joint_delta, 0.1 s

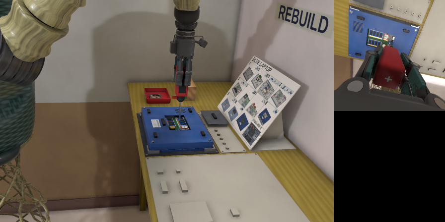R joints 153 33 14 120 -50 -49 -105, 623 -293 232, 0 0 -100, -62 -79 -1, 41. Torso joints 689. Camera -239 -1053 607, 66 63 -40, 71 -71 5

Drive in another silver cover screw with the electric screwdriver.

R493498499498497505501490
